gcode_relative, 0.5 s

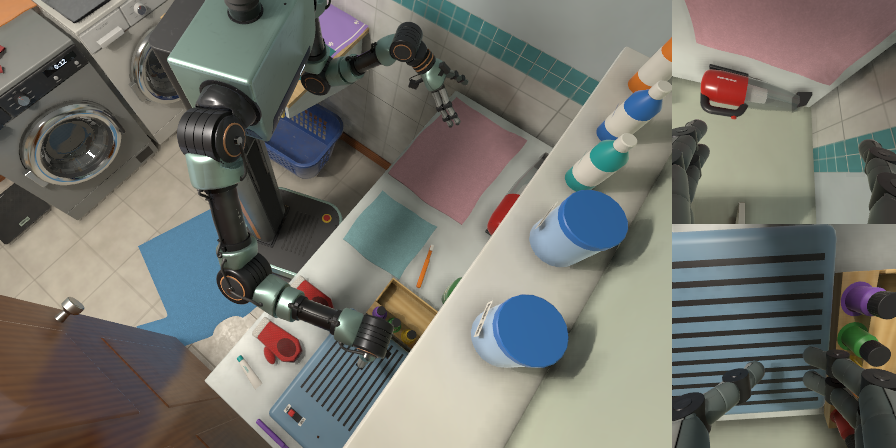R 505 -466 978, 10 -1 -99, 34 94 2, 33, tips 0 -26 145, 12 25 146, -12 24 146. L 520 240 1147, 77 0 -64, 0 100 0, 126, tips 0 75 145, 12 -74 147, -12 -74 147. Base. Camera 433 -559 2033, -12 35 -93, 94 33 0

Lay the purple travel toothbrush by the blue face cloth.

T1 G91 G1 X-27.0 Y-92.2 Z-2.1 A-0.3 B-0.8 C0.0 S28.6
T1 M100 (thumb) 0.0 2.0 0.0
T1 M100 (index) 0.0 -2.5 0.0
T1 M100 (middle) 0.0 -1.0 0.1
